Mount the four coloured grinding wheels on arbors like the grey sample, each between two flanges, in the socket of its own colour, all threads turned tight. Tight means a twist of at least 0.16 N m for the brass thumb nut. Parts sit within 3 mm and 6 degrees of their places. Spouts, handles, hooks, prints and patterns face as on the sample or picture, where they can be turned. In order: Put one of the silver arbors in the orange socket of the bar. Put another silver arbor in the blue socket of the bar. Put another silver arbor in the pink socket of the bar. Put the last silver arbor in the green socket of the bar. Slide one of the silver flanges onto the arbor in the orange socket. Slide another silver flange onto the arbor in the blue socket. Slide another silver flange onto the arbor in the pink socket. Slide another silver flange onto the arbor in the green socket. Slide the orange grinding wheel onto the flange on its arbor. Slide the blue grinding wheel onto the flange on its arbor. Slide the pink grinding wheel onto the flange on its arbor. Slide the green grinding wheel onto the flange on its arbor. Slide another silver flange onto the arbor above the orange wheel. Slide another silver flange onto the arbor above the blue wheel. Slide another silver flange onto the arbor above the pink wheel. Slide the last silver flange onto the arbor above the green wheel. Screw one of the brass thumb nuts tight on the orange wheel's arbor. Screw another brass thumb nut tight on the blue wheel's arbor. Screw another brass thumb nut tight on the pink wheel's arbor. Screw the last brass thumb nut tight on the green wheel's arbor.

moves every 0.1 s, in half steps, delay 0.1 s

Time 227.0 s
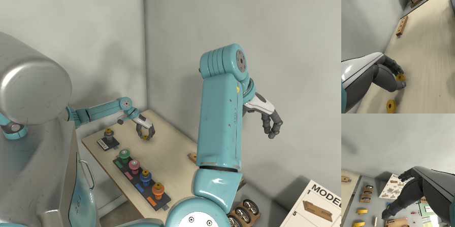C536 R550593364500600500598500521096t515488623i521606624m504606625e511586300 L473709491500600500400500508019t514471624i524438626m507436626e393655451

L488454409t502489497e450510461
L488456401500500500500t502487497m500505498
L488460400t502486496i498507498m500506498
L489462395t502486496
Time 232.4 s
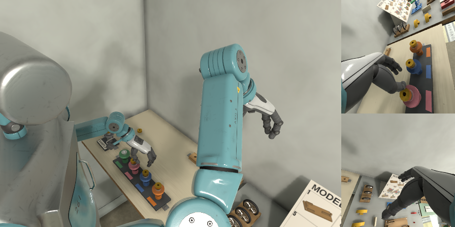C536 R550593364500600500598500521096t515488623i521606624m504606625e511586300 L475694431500600500400500509031t517472623i524425626m507426625e381662431

L475502510t501510502
L479502514t498510501
L487500520t496509501
L493500523t495505500
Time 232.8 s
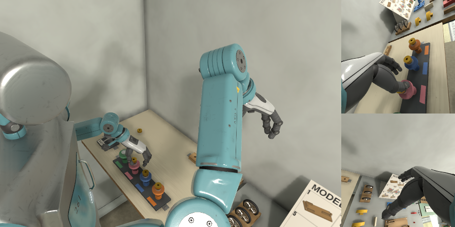C536 R550593364500600500598500521096t515488623i521606624m504606625e511586300 L470694433500600500400500507041t520482625i524425626m507426625e376660431

L502500523t496500500
L511502519t497498499
L518500514t498497499
L522500509t498495499
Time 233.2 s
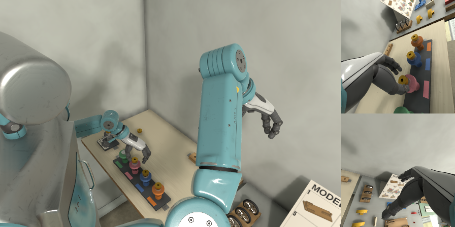C536 R550593364500600500598500521096t515488623i521606624m504606625e511586300 L471695437500600500400500507045t516486625i524425626m507426625e378659434

L524500501t499494500
L528500494t500492500
L526500484t501491500
L519500476t504490500
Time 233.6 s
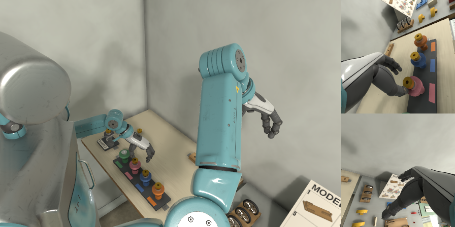C536 R550593364500600500598500521096t515488623i521606624m504606625e511586300 L476695438500600500400500507045t511486624i524425626m507426625e383661435

L507500468t506491500
L495500466t508493500
L481500472t510498500e483504476
L473502482t509503500
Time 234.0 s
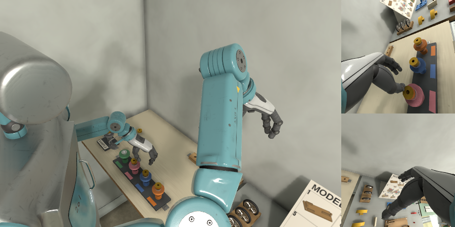C536 R550593364500600500598500521096t515488623i521606624m504606625e511586300 L477694433500600500400500508032t512473623i524425626m507426625e383663432

L471504494t506507501
L472504502t503510501
L475504510t500511502
L480502517t497512501
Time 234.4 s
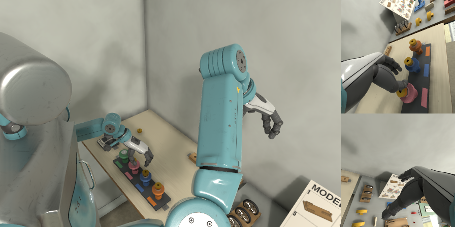C536 R550593364500600500598500521096t515488623i521606624m504606625e511586300 L472694432500600500400500507034t522475623i524425626m507426625e377661430

L491500522t495509501
L498500521t495503500
L505500521t495500500
L513502518t497497500
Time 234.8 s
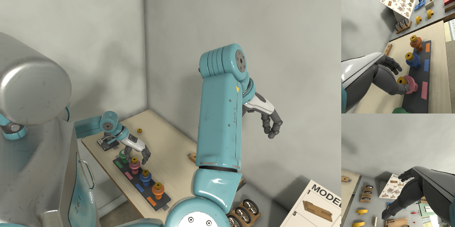C536 R550593364500600500598500521096t515488623i521606624m504606625e511586300 L470695436500600500400500507044t517485625i524425626m507426625e376659433

L520500513t497496500
L522500505
L524500497t500494499
L526500489t501492499
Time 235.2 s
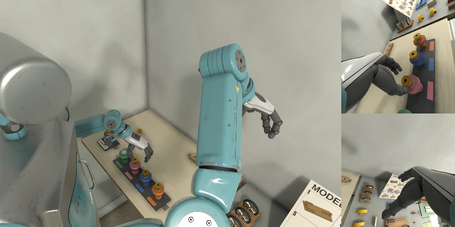C536 R550593364500600500598500521096t515488623i521606624m504606625e511586300 L474695438500600500400500507046t513487625i524425626m507426625e381660435

L523500481t503491499
L516500472t505491500
L501500467t507492500
L488500467t509494500
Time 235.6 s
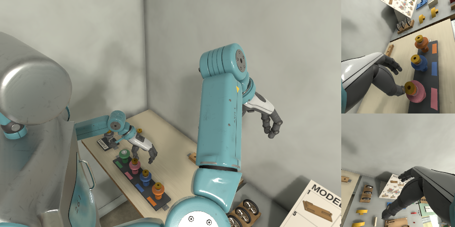C536 R550593364500600500598500521096t515488623i521606624m504606625e511586300 L478695435500600500400500508038t509479624i524425626m507426625e384662434

L476502477t510500501
L471504487t508505501
L471504496t505509501
L473504504t502511501
